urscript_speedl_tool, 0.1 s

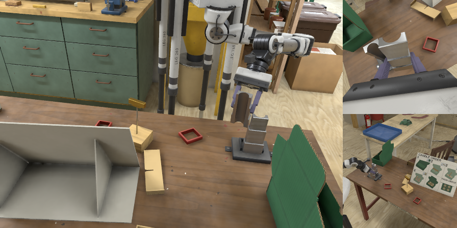R 254 470 749, -32 75 -58, -88 -1 47, 53. Base. Camera 609, 3 56 83, 100 -5 0

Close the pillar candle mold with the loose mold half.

speedl(in_tool([-0.023, -0.110, 0.024, 0.59, 0.51, -0.52]), a=5)
rq_move(156)
set_base([0.000, 0.000, 0.00])
